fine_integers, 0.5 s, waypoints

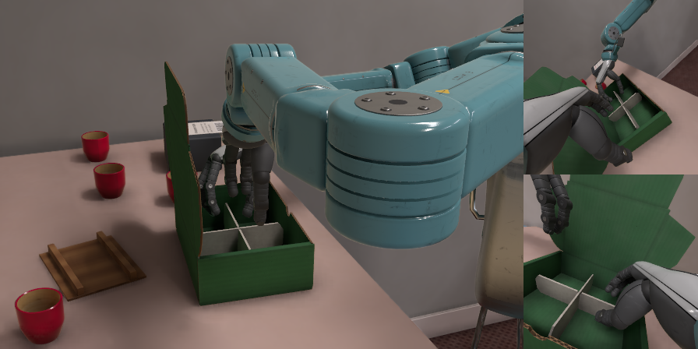R 517 179 61, -23 41 -88, 68 71 15, 39, tips 15 21 125, 22 74 126, 6 75 125. L 391 300 157, -1 -1 -100, -79 62 0, 76, tips 14 -1 124, 22 -92 126, 3 -92 126. Base. Camera -68 933 525, 53 -75 -39, -82 -57 0
51674,17926,6074,-9717,-25547,-4352,3869,1504,2069,12457,2166,7357,12566,569,7519,12545,39101,30015,15653,13699,-28169,86,7643,1447,-97,12406,2194,-9243,12573,334,-9239,12610,0,0,0

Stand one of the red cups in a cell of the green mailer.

51312,13004,12529,-11134,-25555,-3840,7526,1529,139,12435,2066,9157,12566,374,9173,12555,32306,40140,19292,14572,-27345,-171,7641,1461,-113,12410,2083,-9243,12573,433,-9233,12511,0,-1,0
